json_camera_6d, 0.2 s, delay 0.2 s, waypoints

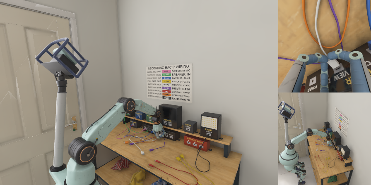R 187 415 1279, 19 94 27, 35 -33 88, 5, tips 0 1 132, 15 8 132, -12 6 131. Base. Camera 628, -5 -99 -15
{"arm": {"position": [0.187, 0.415, 1.279], "rotation": [-0.918, 0.071, 0.391, 0.349, -0.327, 0.878], "gripper": 0.005, "thumb": [0.000, 0.001, 0.132], "index": [0.015, 0.008, 0.132], "middle": [-0.012, 0.006, 0.131]}, "base": [0.000, 0.000, 0.000]}

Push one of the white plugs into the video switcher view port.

{"arm": {"position": [0.194, 0.417, 1.282], "rotation": [-0.918, 0.064, 0.391, 0.350, -0.331, 0.876], "gripper": 0.002, "thumb": [0.000, 0.004, 0.130], "index": [0.011, 0.006, 0.130], "middle": [-0.009, 0.005, 0.130]}, "base": [0.000, 0.001, 0.000]}
